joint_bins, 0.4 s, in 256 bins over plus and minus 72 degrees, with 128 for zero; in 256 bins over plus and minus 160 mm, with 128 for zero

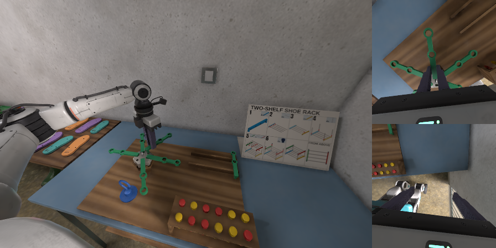R joints 125 73 -88 122 -61 114 -125, 310 -320 320, 0 0 -100, 0 -100 0, 128. L joints 83 65 -76 97 88 -97 16, 465 374 151, 0 0 -100, -27 -96 0, 17. Torso joints 362. Base. Camera 150 39 551, 75 37 -55, 44 -90 0

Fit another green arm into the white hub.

128 128 128 128 128 128 128 255 125 128 127 128 127 131 128 0 128 128 128 128
